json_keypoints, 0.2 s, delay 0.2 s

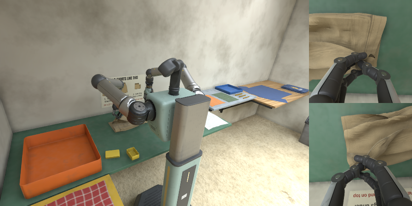R 622 -181 151, 0 0 -100, 0 100 0, 0, tips 0 0 141, 23 -6 142, 0 15 149, -23 -6 141. L 578 159 80, 0 1 -100, 2 100 1, 0, tips 0 1 142, 23 6 141, 0 -15 149, -23 5 142. Base. Camera -659 634 830, 75 -52 -42, -55 -84 7
{"right": {"points": [622.1, -181.4, 271.5, 622.4, -191.2, 151.4, 622.5, -171.2, 151.5], "thumb": [0.0, 0.0, 141.3], "index": [23.0, -5.7, 141.6], "middle": [0.0, 15.0, 149.0], "ring": [-23.0, -5.6, 140.9]}, "left": {"points": [578.4, 158.3, 200.5, 578.5, 169.2, 80.6, 578.1, 149.2, 80.4], "thumb": [0.0, 1.4, 141.5], "index": [23.0, 5.6, 140.9], "middle": [0.0, -15.2, 149.0], "ring": [-23.0, 5.2, 141.7]}, "base": [0.0, 0.0, 0.000]}

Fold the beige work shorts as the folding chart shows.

{"right": {"points": [652.0, -183.4, 227.9, 652.8, -193.1, 107.9, 652.9, -173.1, 108.0], "thumb": [0.0, 14.4, 132.3], "index": [23.0, -5.0, 141.6], "middle": [0.0, -8.1, 139.9], "ring": [-23.0, -6.0, 140.7]}, "left": {"points": [583.3, 158.3, 182.8, 583.4, 169.2, 62.9, 583.1, 149.2, 62.7], "thumb": [0.0, -13.4, 132.6], "index": [23.0, 5.8, 140.8], "middle": [0.0, 6.7, 140.4], "ring": [-23.0, 5.7, 141.4]}}
